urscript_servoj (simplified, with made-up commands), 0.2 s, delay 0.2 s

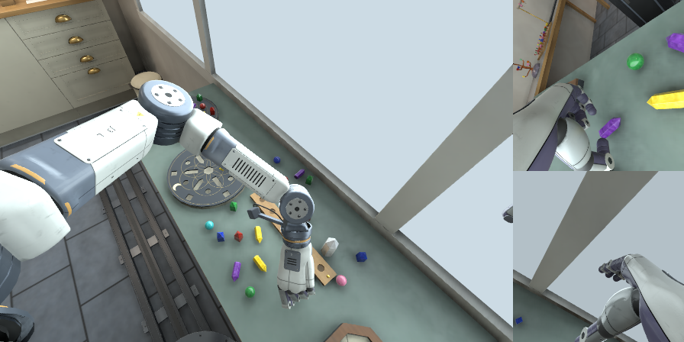R joints 93 20 -65 84 57 -97 54, 641 -63 395, 0 0 -100, 100 0 0, 96, tips 15 -12 123, 21 106 124, 4 106 125, -13 107 122, -28 104 102. L joints 75 37 -107 97 121 -50 -112, 421 52 24, 17 -29 -94, 82 58 -3, 23, tips 17 -20 107, 16 -74 108, 6 -43 74, -10 -40 66, -21 -39 60. Torso joints 720. Camera 276 11 632, 35 49 -79, 81 -59 -1
right: servoj([1.6309, 0.3573, -1.1348, 1.4633, 1.0029, -1.6916, 0.9489])
right: rq_move(0)
right: set_thumb([0.015, -0.012, 0.123])
right: set_index([0.021, 0.106, 0.124])
right: set_middle([0.004, 0.106, 0.125])
right: set_ring([-0.013, 0.107, 0.122])
right: set_little([-0.028, 0.104, 0.102])
left: servoj([1.3121, 0.6467, -1.8667, 1.6969, 2.1151, -0.8731, -1.9582])
left: rq_move(193)
left: set_thumb([0.017, -0.020, 0.107])
left: set_index([0.016, -0.074, 0.108])
left: set_middle([0.006, -0.043, 0.074])
left: set_ring([-0.010, -0.040, 0.066])
left: set_little([-0.021, -0.039, 0.060])
set_torso([0.720])

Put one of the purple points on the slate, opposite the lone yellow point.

left: servoj([1.3002, 0.6413, -1.8656, 1.6891, 2.1105, -0.8666, -1.9631])
left: rq_move(194)
left: set_thumb([0.017, -0.020, 0.106])
left: set_middle([0.006, -0.044, 0.074])
left: set_little([-0.021, -0.039, 0.059])
